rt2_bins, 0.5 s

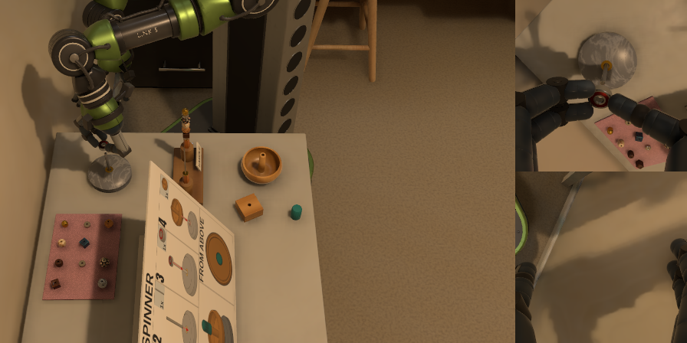R 288 -173 661, 49 0 -87, 86 -15 49, 126, tips 0 -75 146, 12 74 147, -12 74 147. L 477 99 886, 3 -11 -99, -6 99 -11, 11, tips 0 15 129, 12 -14 131, -12 -14 131. Base. Camera 900 814 1961, -46 -34 -82, -67 74 6

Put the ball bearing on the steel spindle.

0 128 128 128 128 128 128 0 128 128 128 128 128 128 128 128 128 127 128 111 128 120 128 255 128 128 128 128 128 128 128 128 128 128 128 128
